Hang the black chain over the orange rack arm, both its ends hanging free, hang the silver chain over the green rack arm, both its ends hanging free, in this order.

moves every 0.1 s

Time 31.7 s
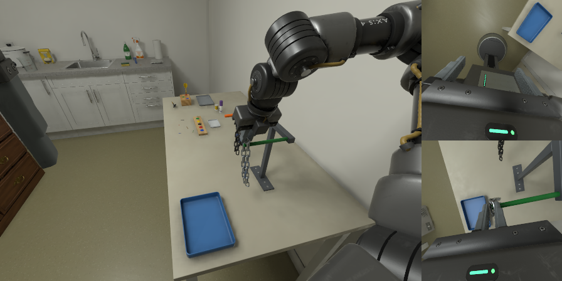C535 R529579363491593537597501523012e595504331 L451527273500600500587500549110e417466214 E470535

R524499506
R524500506e522510493
R523500506
R520501504
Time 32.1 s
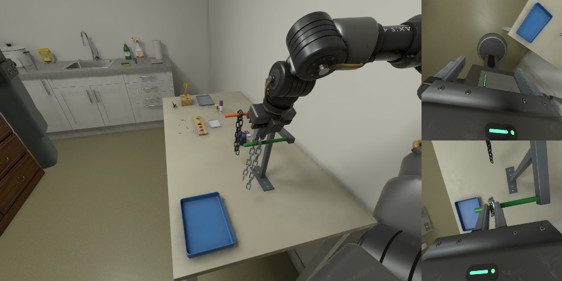C535 R539579365491593537597501523012e604509329 L451528273500600500587500549110e416466214 E470535

R513503502
R505505501
R501504501
hold
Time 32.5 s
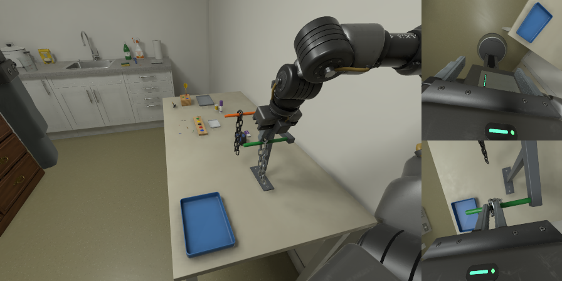C535 R543581366491593537597500523012e608512328 L451528273500600500587500549110e416466214 E470535

hold
R500499499
hold
hold
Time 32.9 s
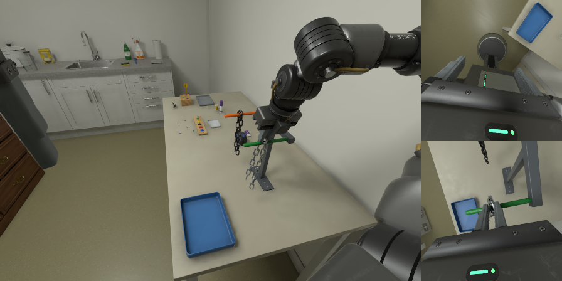C535 R543581366491592537597500523012e608512329 L451528273500600500587500549110e417466214 E470535

hold
hold
hold
hold
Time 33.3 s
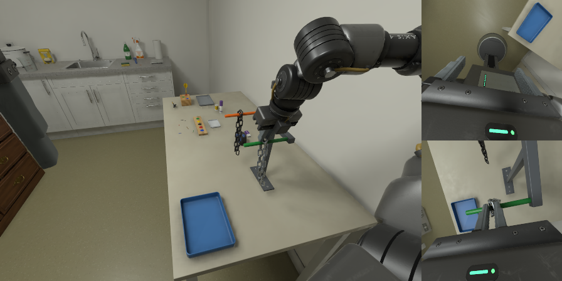C535 R543581366491593537597500523012e608512328 L451528273500600500587500549110e417466214 E470535

hold
hold
hold
hold
